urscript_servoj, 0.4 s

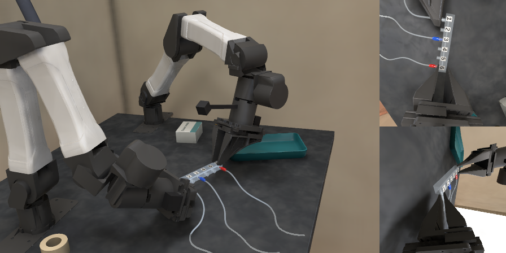R joints -1 3 160 -36 42 60, 340 -154 38, 55 73 -40, 23 33 92, 5. L joints 36 47 58 74 70 89, 378 -58 60, -20 -29 -94, -80 61 -2, 17. Camera 593 -820 447, -32 88 -36, 95 31 -7
servoj([-0.0241, 0.0488, 2.7921, -0.6209, 0.7295, 1.0424]) # right
rq_move(236) # right
servoj([0.6329, 0.8254, 1.0098, 1.2930, 1.2148, 1.5513]) # left
rq_move(196) # left

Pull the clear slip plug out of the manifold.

servoj([0.0240, -0.0690, 2.6400, -0.1361, 0.8607, 0.9147]) # right
rq_move(255) # right
servoj([0.6342, 0.8254, 1.0098, 1.2937, 1.2058, 1.5483]) # left
rq_move(231) # left
